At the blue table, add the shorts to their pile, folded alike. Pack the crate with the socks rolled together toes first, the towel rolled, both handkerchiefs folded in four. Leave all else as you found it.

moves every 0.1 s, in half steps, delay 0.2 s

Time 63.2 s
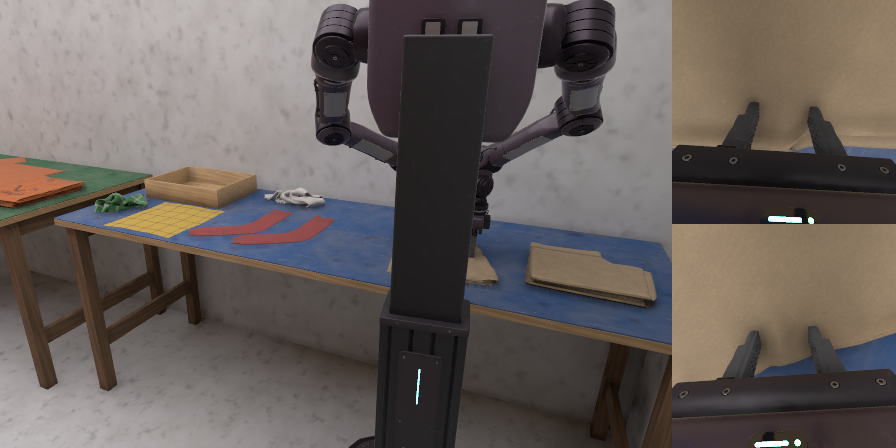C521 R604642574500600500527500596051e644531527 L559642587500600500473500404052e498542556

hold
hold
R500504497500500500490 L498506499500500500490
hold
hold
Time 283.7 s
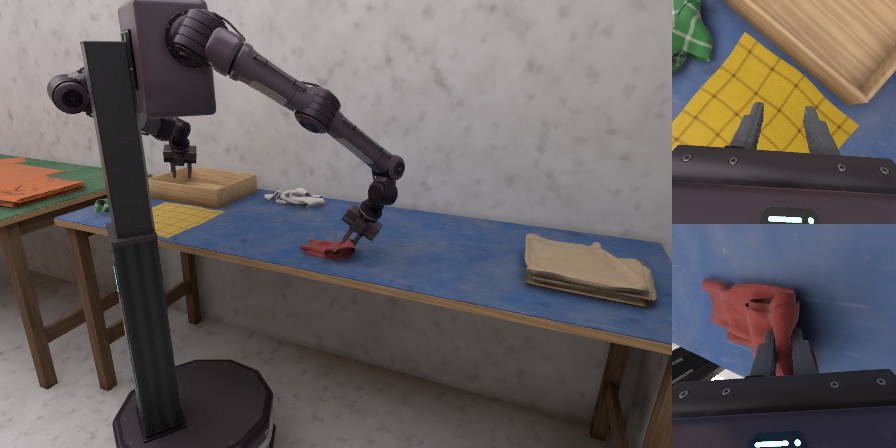C521 R507638571452586517581551472014e489531534 L354607668483588543597508522043e312526581

R498502499500500500495
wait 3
Re497504503
Re494506508
Re491506511
R486504501498500499500e496512483
R486500501496500492500e499518442
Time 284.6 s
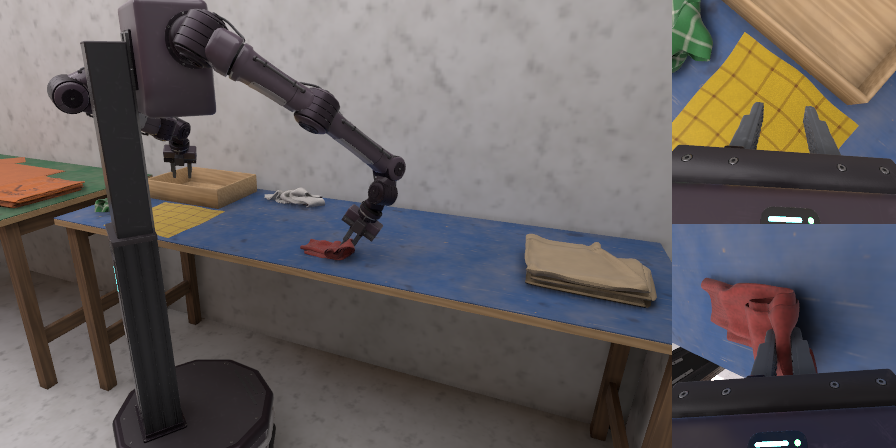C521 R507638571452586517581551472013e488532535 L354607668483588544597508522043e312526581

R497490500494500482500e497518412
R501484498493500476500e495512408
R496484502493500474500
R492484504492500472500
R488486505490500474500
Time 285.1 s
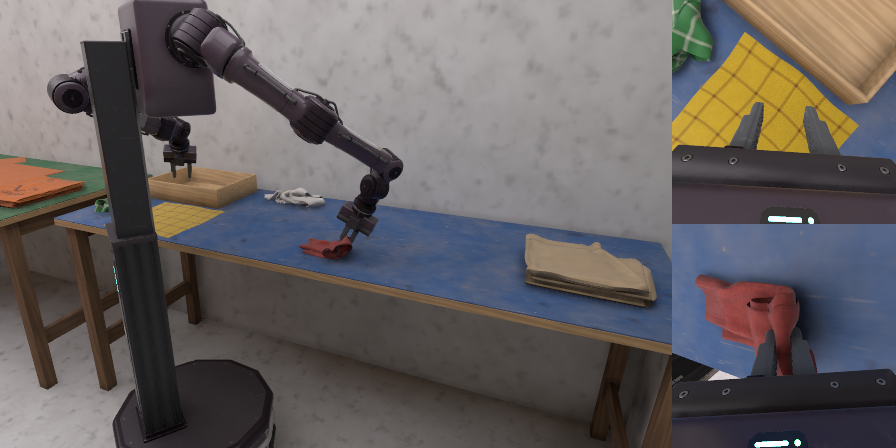C521 R505635571464593512587538469013e487535515 L354607668483588544597508522043e312526581

R486488504492500475500
R486488504492500475500
R487488503490500474500
R486490504490500474500
R486492504492500472500
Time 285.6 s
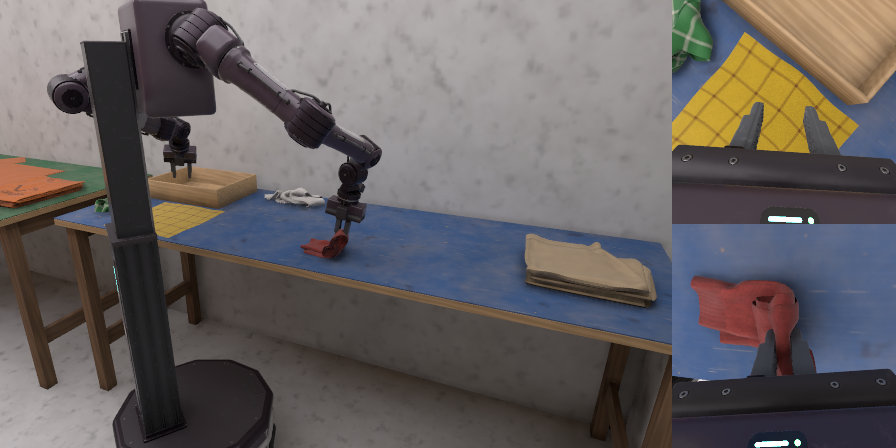C521 R503631573488599504594512467013e486535506 L354607668483588544597508522043e312526581

R486492504492498472500
R483496504490498474500
R482498506490500474500
R482500506490500474500
R481498505490500474500
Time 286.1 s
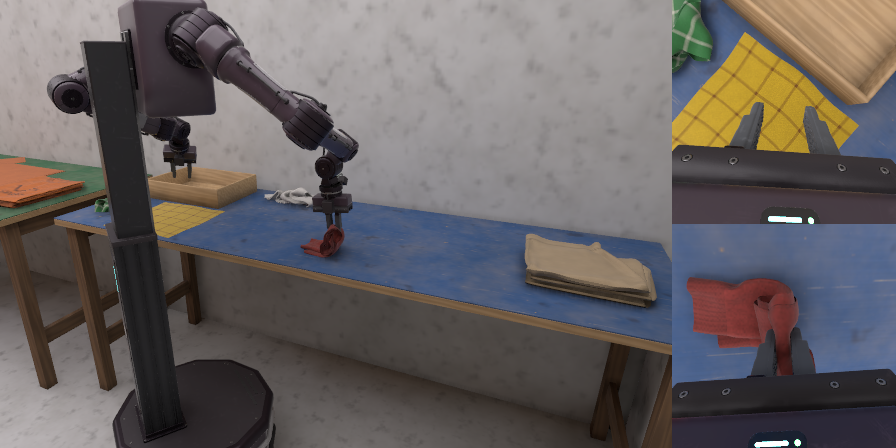C521 R499629574513599496594486468013e484536507 L354607668483588544597508522043e312526581

R481498505490500474500
R479500506490500474500
R479500506490500474500e476532535
R479502506490500474500
R479502506490500474500
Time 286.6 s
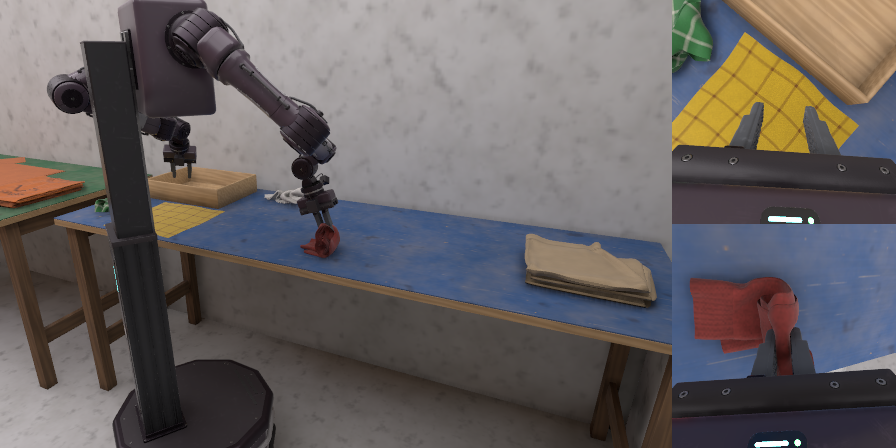C521 R494628576537592487587461470013e481542514 L354607668483588544597508522043e312526581

R481504508492500472500e444550524
R479508506490500474500e433554509
R477514502490500474500e448538509
R478516505492500475500e472520518
R479520506492500475504e483510527
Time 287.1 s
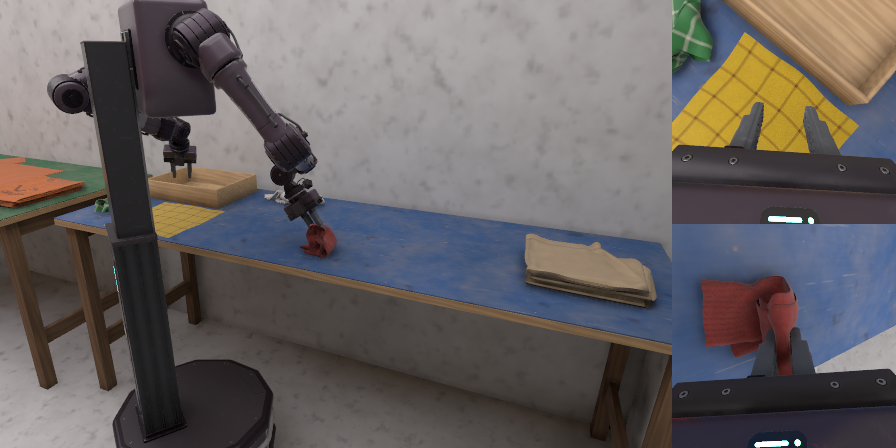C521 R488629578558579479575439474013e468554521 L354607668483588543597508522043e312526581

R478522508492500475500e486506533
R481520505494500479500
R485514503496500486500
R492510501496500492500
hold
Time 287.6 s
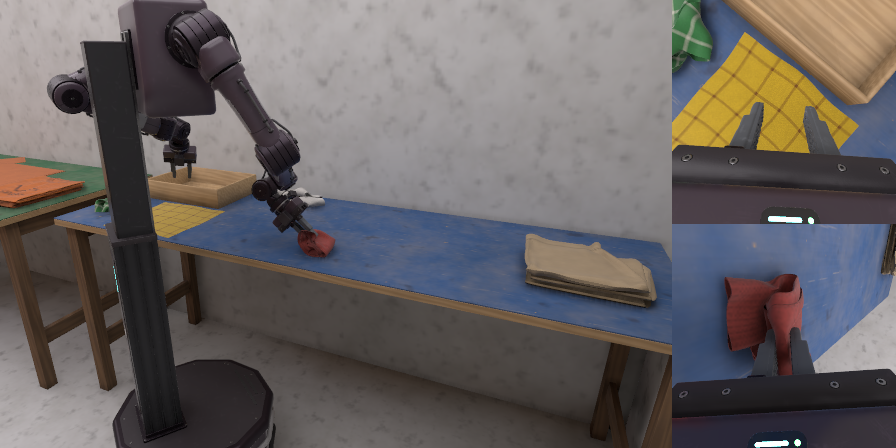C521 R483634580573563474560422479012e464556529 L354607668483588543597508522043e312526581

hold
hold
hold
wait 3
R497504500
R496508502500500497500
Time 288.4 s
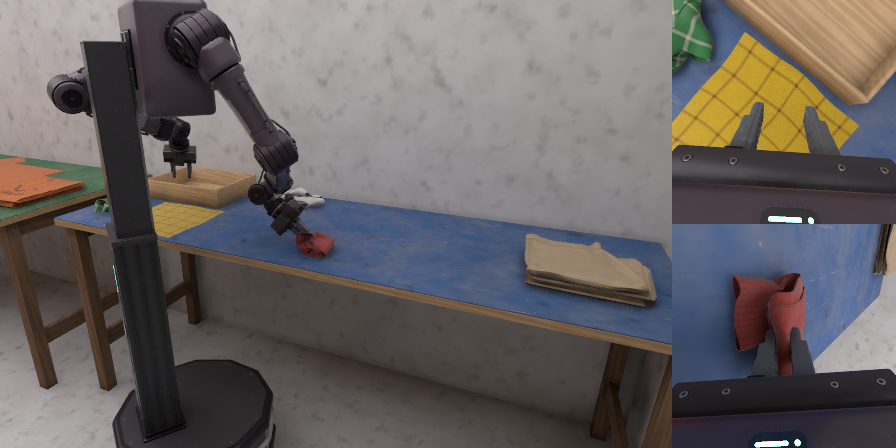C521 R482635580574561473558421480012e463556530 L354607668483588543597508522043e312526581

R496510502
R494510501500498497500
hold
hold
hold
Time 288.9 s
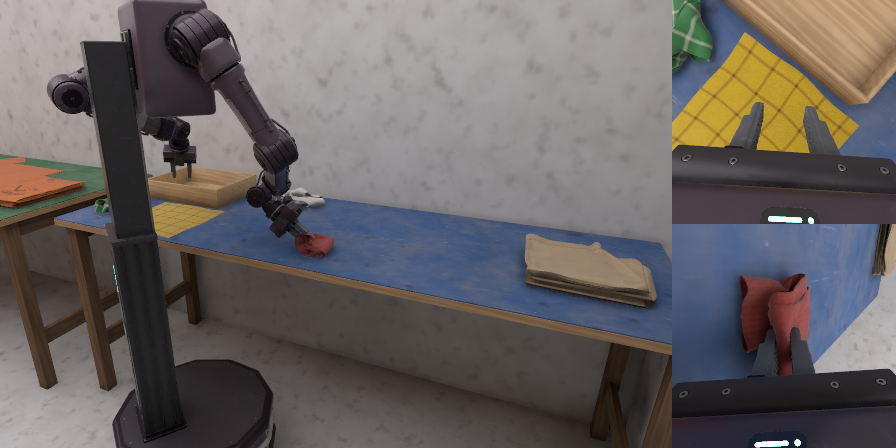C521 R481636580576560474556420480012e463556532 L354607668483588543597508522043e312526581

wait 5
R501500498500500500506
R504500498500500500510
R504498498500500500506
R503498497500500500506
R501498498
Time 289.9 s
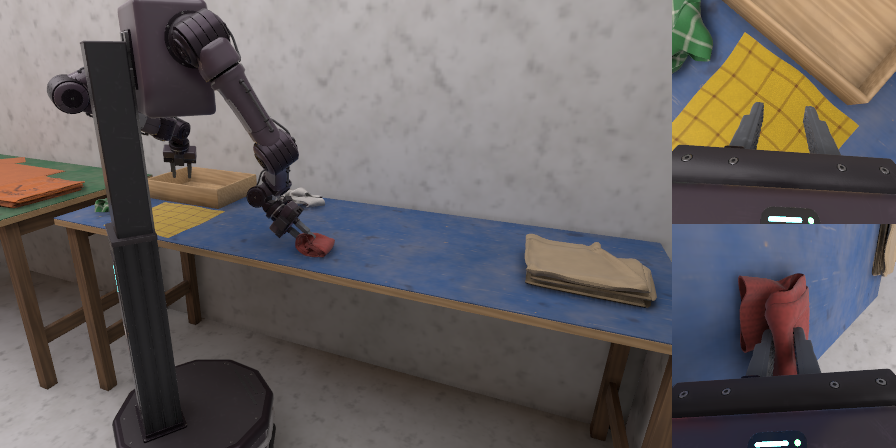C521 R482636580576560474557420480022e463556531 L354607668483588543597508522043e312526581

R501500498500500500504
R498500499
R494502501
R487502503
R483500504
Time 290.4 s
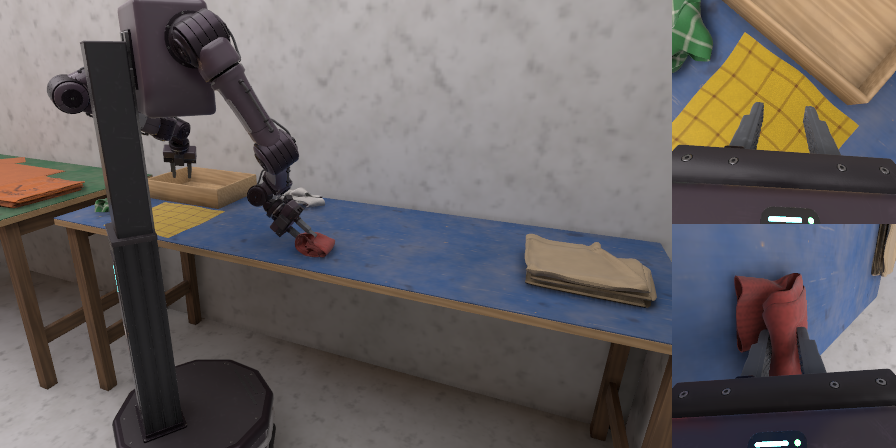C521 R482635580576560474557420480026e463556531 L354607668483588543597508522043e312526581

R479498506
R475498508
R475498508
R475496508500500500508
R479494506504500508500
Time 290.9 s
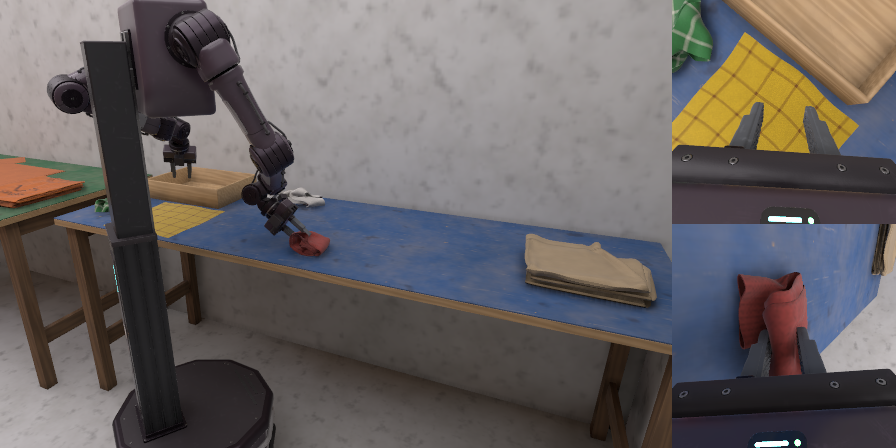C521 R476635582576560474557420480026e459558531 L354607668483588543597508522043e312526581

R483490504506500518518
R487484503508502525500
R490476502510500529529
R490474502510500532500
R492474501510500532513
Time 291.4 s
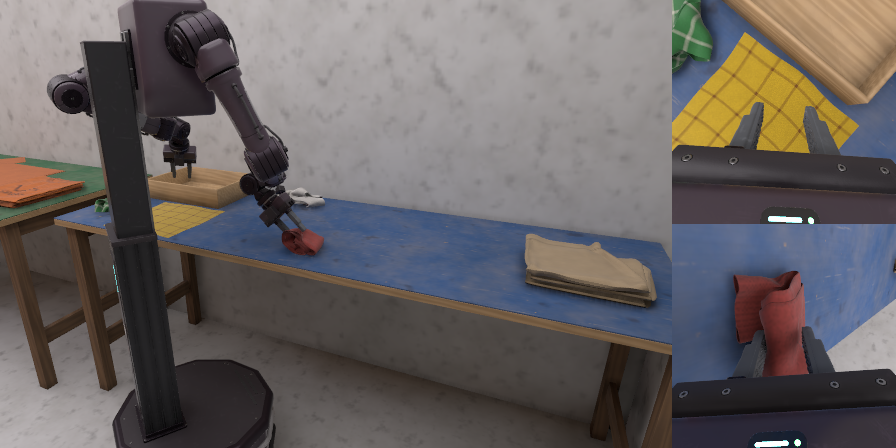C521 R471630584563574478570433476052e457560523 L354607668483588543597508522043e312526581

R496478499511500530500
R501482498511500530510
R507486498510500532500
R510486498510500532510e444512477
R514488496511500530500e433514487
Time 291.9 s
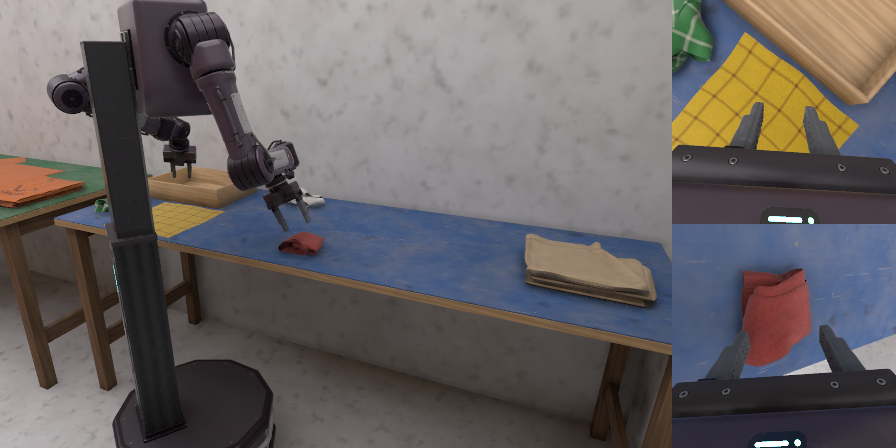C521 R471624584537592487587460470075e447563512 L354607668483588544597508522043e312526581

R521488494511500530510e420516512
R528490492511500530500e409514541
R527494489511500527500e416508561
R516500490506500518500e447504536
Re481500498
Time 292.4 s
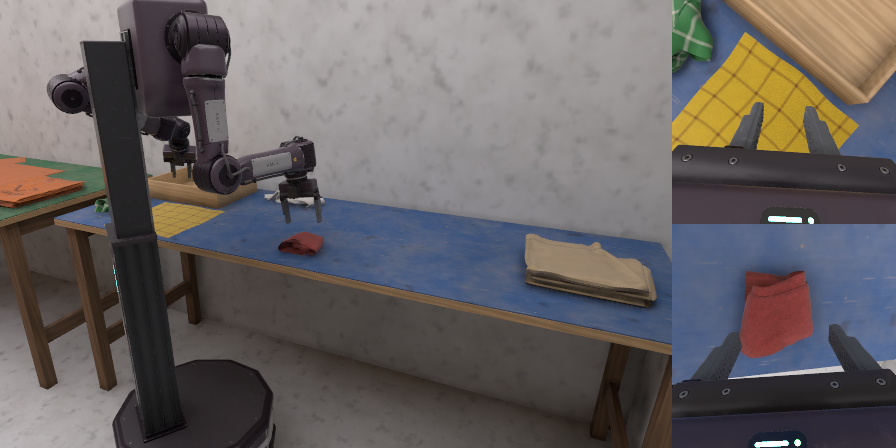C521 R477620582509600497594491468095e425566519 L354607668483588544597508522043e312526581

Re498498477
hold
Re499498479
R504500498502502501505
R511500496502500507500e480500518
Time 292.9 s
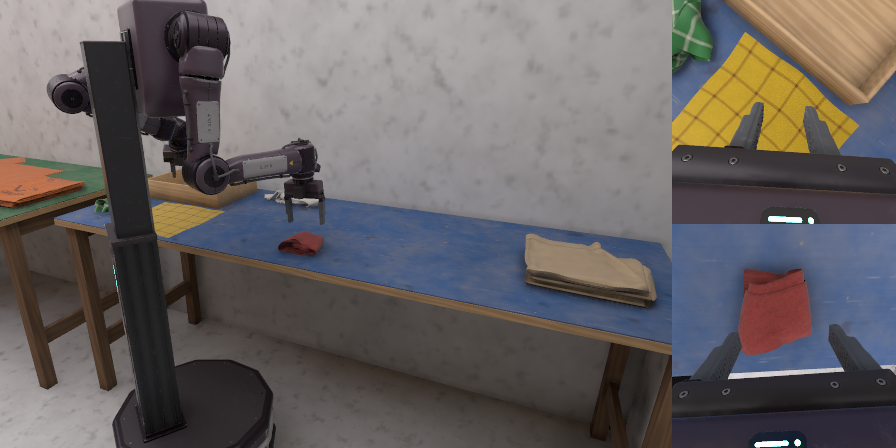C521 R478620582506600498594494467095e422566516 L354607668483588544597508522043e312526581

R512500495504500511500e476500532
hold
hold
hold
hold
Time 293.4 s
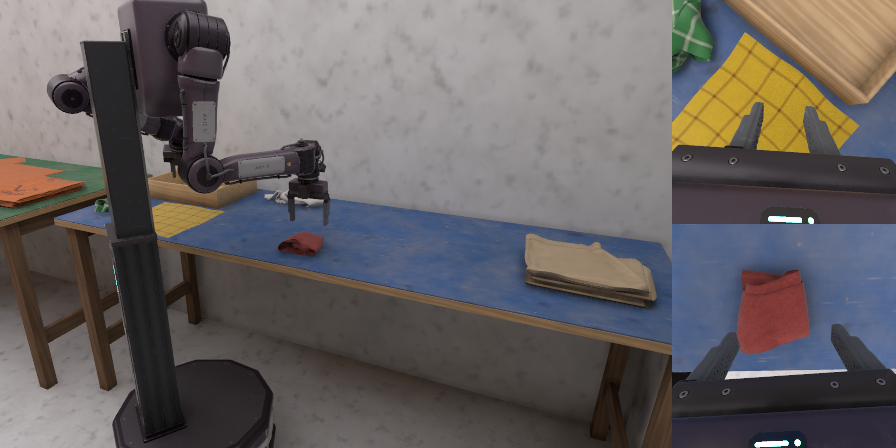C521 R479620581500600500594500467100e419566520 L354607668483588543597508522043e312526581

hold
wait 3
R501502498
hold
hold
R496510505
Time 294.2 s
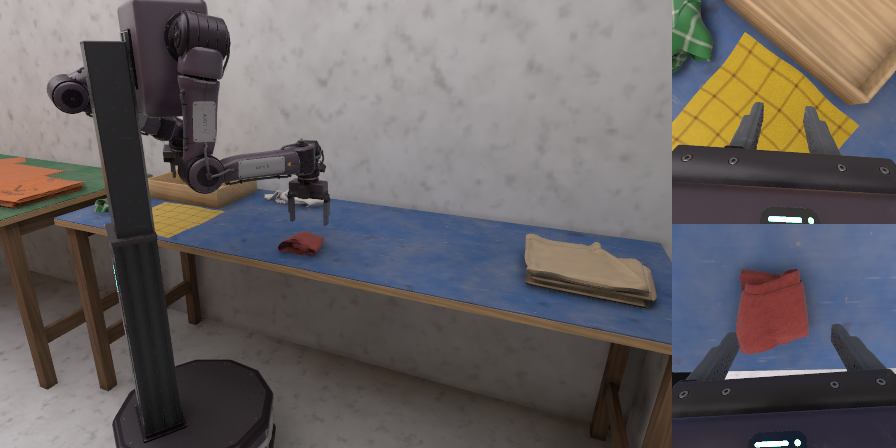C521 R480620581501600500594499467100e419566520 L354607668483588544597508522043e312526581

R494520511500500500505
R493528515
R492534516500500500509
R491536514
R494536508500500500510
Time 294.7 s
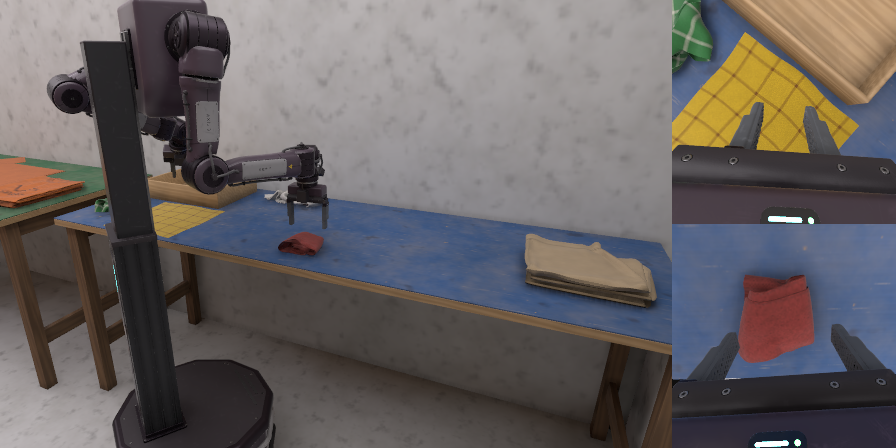C521 R478626584501600499594499467100e423566518 L354607668483588544597508522043e312526581

R496534505
R499532502
R500532500
R500532500
R500532500
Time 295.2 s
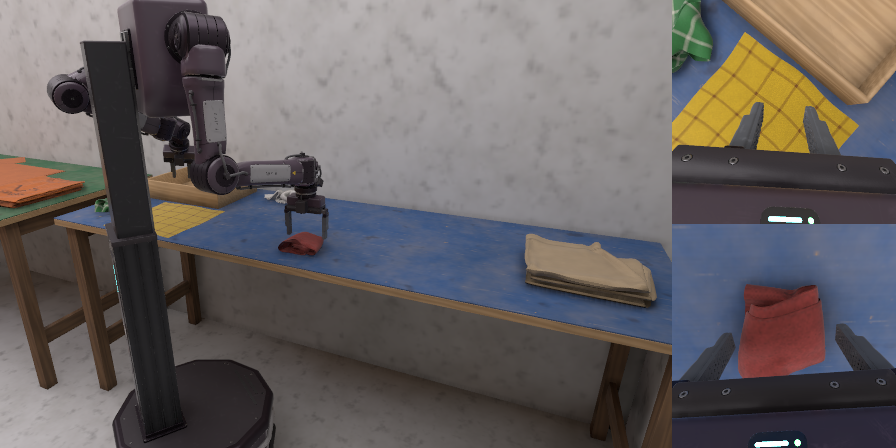C521 R477635585501600499594499467110e429566515 L354607668483588544597508522043e312526581

R500530500
R498524499
R498518499
hold
hold
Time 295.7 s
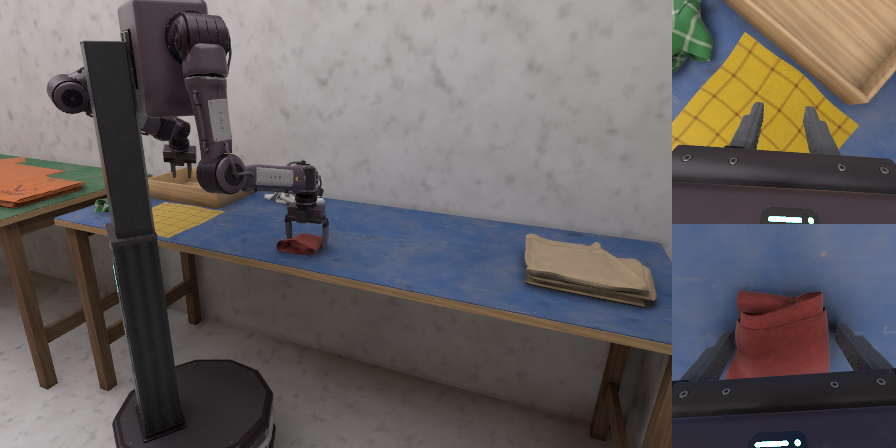C521 R477642585501600499594499467110e433566513 L354607668483588543597508522043e312526581

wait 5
R500502500500500500497
hold
hold
R501502498502500501496
R501502498502500501497
R498502499
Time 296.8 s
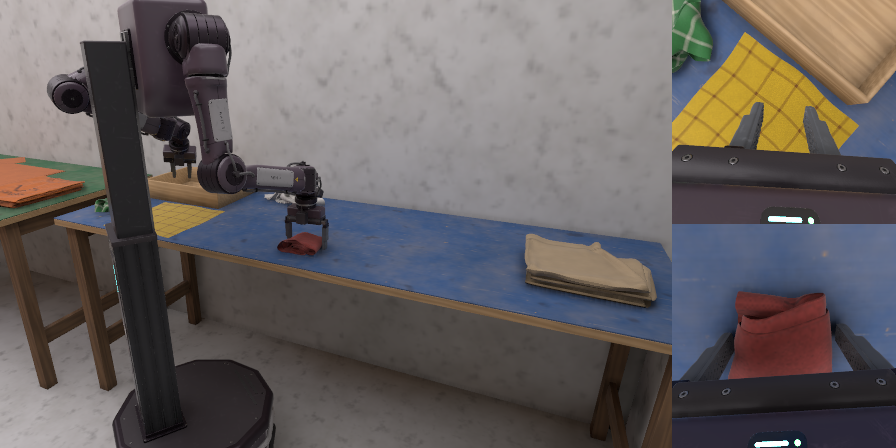C521 R477642585500600500594499467106e433566513 L354607668483588544597508522043e312526581

R497502500500500500497
R500502500
R501500498498500499497
hold
R500502500500500500497
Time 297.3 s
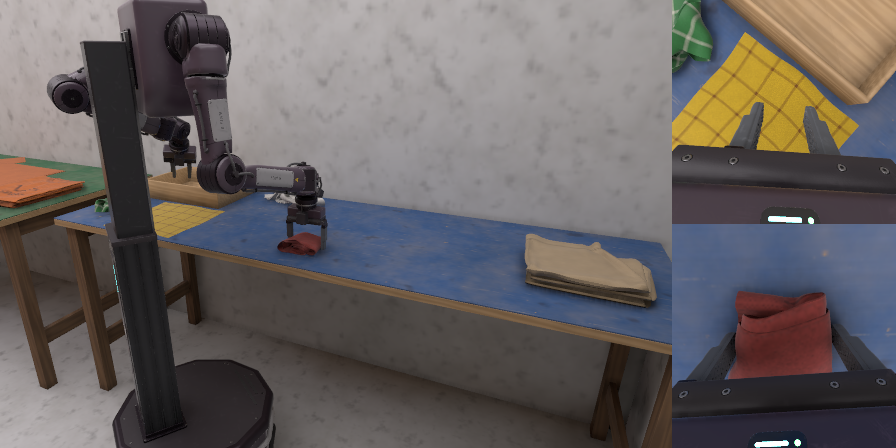C521 R477642585500600500594500467098e433566513 L354607668483588544597508522043e312526581

hold
R500502500501500498497
hold
hold
R498502499500500500497
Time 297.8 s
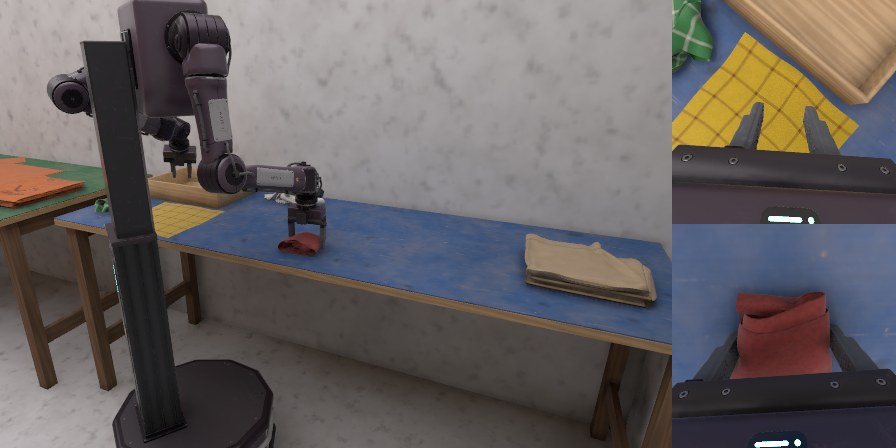C521 R478642585501600500594499467092e433565513 L354607668483588543597508522043e312526581

hold
R501502498500500500497
hold
R500502500500500500497
hold
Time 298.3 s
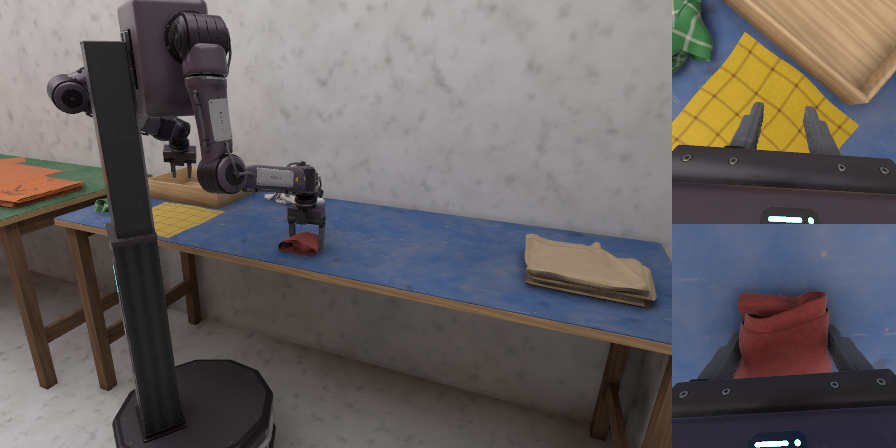C521 R478642585501600500594499467086e433565513 L354607668483588544597508522043e312526581

hold
R498500499500500500497
hold
R501502498500500500497
hold
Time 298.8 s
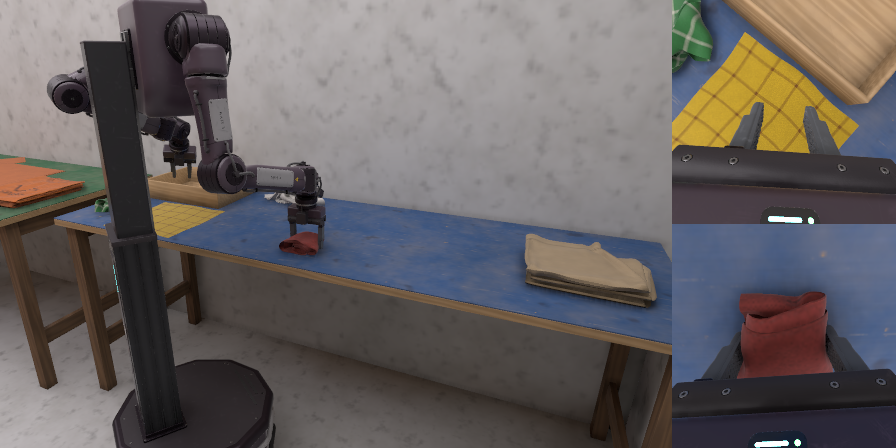C521 R478642585501600500594499467080e433565513 L354607668483588543597508522043e312526581

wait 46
R498502499500500500497
R500502500500500500508
hold
hold
R498502499500500500497
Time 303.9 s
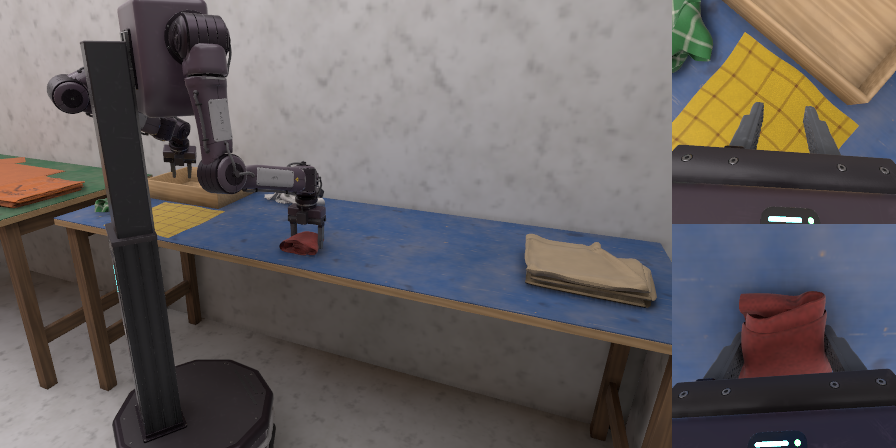C521 R478642585501600500594499467074e433565513 L354607668483588544597508522043e312526581

hold
hold
R500502500500500500508
hold
R500502500500500500497
hold
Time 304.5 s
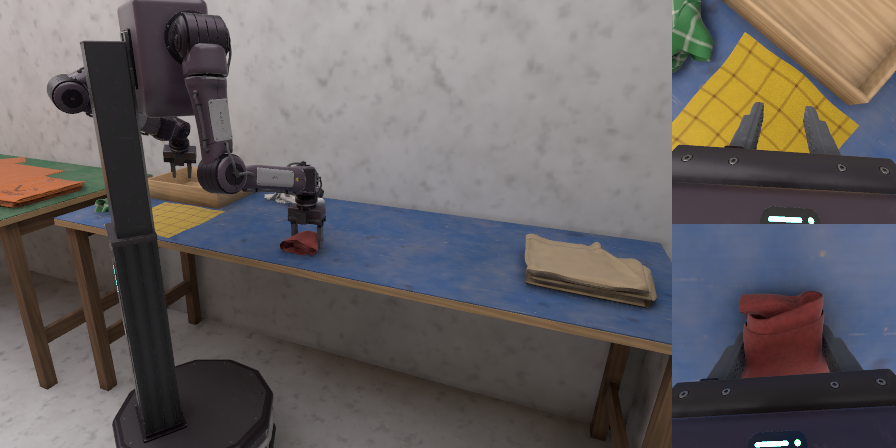C521 R478642585501600500594499467071e433566513 L354607668483588544597508522043e312526581

hold
hold
hold
R498500499500500500497
hold
